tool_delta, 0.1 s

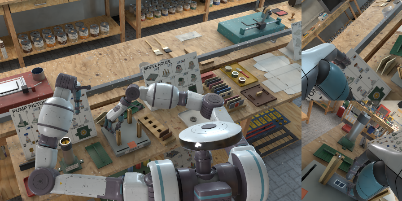R -177 1358 1292, -8 100 -6, -87 -10 -49, 8, tips 21 44 153, 33 74 154, 9 73 154. L -362 1145 1282, 0 100 0, 16 0 -99, 119, tips 22 14 152, 30 -130 154, 6 -130 154. Camera 1449, 2 66 75, 100 -3 0

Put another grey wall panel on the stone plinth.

R501501486500500500497t500503499i500499500m500498500 L500500500
